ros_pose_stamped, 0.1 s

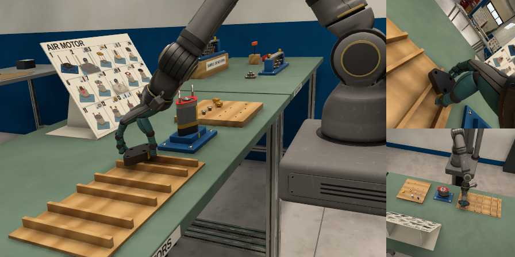R 487 157 34, 0 0 -100, 100 1 0, 65, tips 12 0 105, 18 78 105, 3 78 105. Base. Camera 50 783 306, 41 -86 -29, -91 -42 -5
pose: {position: {x: 0.4868, y: 0.1569, z: 0.0339}, orientation: {x: -0.704, y: -0.710, z: -0.001, w: 0.001}}
gripper: {position: 0.0647}
thumb: {thumb_x: 0.0122, thumb_y: 0.0004, thumb_z: 0.1045}
index: {index_x: 0.0183, index_y: 0.0778, index_z: 0.1054}
middle: {middle_x: 0.0031, middle_y: 0.0776, middle_z: 0.1053}
base: {forward: 0.0000, left: 0.0000, turn_left: 0.000}

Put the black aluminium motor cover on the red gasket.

pose: {position: {x: 0.4867, y: 0.1569, z: 0.0336}, orientation: {x: -0.704, y: -0.710, z: -0.002, w: 0.001}}
gripper: {position: 0.0639}
thumb: {thumb_x: 0.0123, thumb_y: 0.0019, thumb_z: 0.1045}
index: {index_x: 0.0182, index_y: 0.0775, index_z: 0.1054}
middle: {middle_x: 0.0031, middle_y: 0.0762, middle_z: 0.1053}
